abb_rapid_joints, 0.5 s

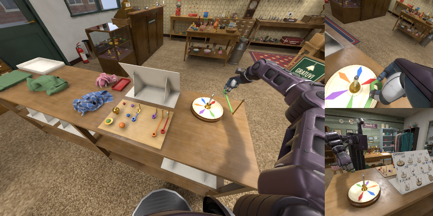R joints 96 63 -104 50 110 -57 9, 569 -472 190, -7 33 -94, 93 -32 -18, 10, tips 13 23 104, 13 54 105, 6 38 52, -8 36 47, -18 35 43. Torso joints 689. Base. Head -10 47. Camera 131 -15 590, 67 -12 -73, -17 -98 0
MoveAbsJ [95.9,62.6,-103.6,50.3,110.0,-57.0,9.1], vmax, fine, tool0;
g_MoveTo 10.3;
Set_thumb [12.5,23.4,104.5];
Set_index [12.6,54.5,105.1];
Set_middle [5.7,38.2,52.3];
Set_ring [-8.2,35.6,46.8];
Set_little [-18.4,35.1,42.8];
Set_torso [689.3];
Set_base [0.0,0.0,0.0];
Set_head [-10.0,47.0];

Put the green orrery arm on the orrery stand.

MoveAbsJ [95.9,62.5,-103.6,49.8,110.2,-57.3,8.8], vmax, fine, tool0;
g_MoveTo 0.0;
Set_thumb [17.1,53.6,91.1];
Set_index [18.4,26.2,91.7];
Set_ring [-8.2,35.7,46.6];
Set_little [-17.9,34.3,43.4];
Set_base [-55.5,-79.8,9.4];
